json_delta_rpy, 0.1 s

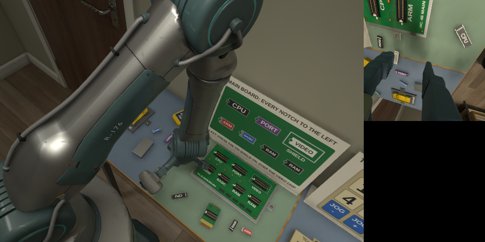R 390 -66 70, 16 21 -97, -98 17 -13, 63. Camera 62 -248 868, 49 27 -83, 56 -82 7

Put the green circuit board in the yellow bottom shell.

{"arm": {"position": {"x": -6.1, "y": -13.3, "z": 0.0}, "rotation": {"roll": 1.9, "pitch": 0.1, "yaw": -6.3}, "grip": 0.66}}
